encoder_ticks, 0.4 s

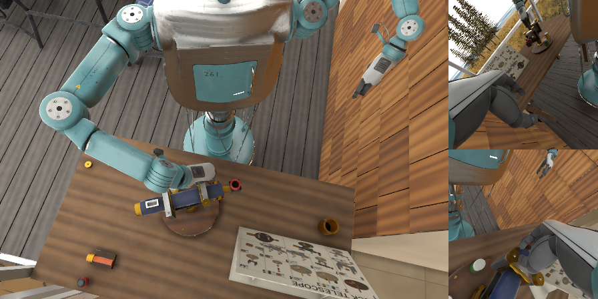R joints 91 41 -99 100 116 -54 -53, 420 -95 242, 0 1 -100, -18 98 0, 3, tips 7 38 119, 16 67 125, 7 44 66. L joints 66 140 -85 129 138 -49 -73, 172 461 304, 0 0 -100, -77 64 0, 33, tips 15 -14 124, 15 -80 125, 6 -44 74. Torso joints 403. Base. Camera 646 -72 1122, -34 6 -94, 10 99 2
3083,2517,922,3185,3363,1438,1440,3,7,38,119,16,67,125,7,44,66,2801,3644,1083,3513,3615,1487,1214,33,15,-14,124,15,-80,125,6,-44,74,403,0,0,2048

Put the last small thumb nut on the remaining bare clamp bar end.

3096,2529,929,3197,3368,1420,1452,29,16,18,125,16,73,125,6,44,72,2801,3645,1083,3514,3615,1487,1214,33,15,-14,124,16,-80,125,6,-44,74,403,0,0,2048
